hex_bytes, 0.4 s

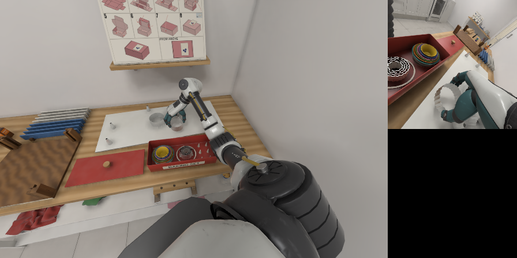R -87 523 509, 0 100 0, -93 0 -38, 66, tips 15 7 124, 24 88 126, 6 89 125, -10 41 59, -21 40 53. Base. Camera 608, 1 75 66, 100 -2 0

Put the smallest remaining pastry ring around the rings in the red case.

BE48256588188026387728008008008008008008008008008018157DD7FC80B7F2800800800
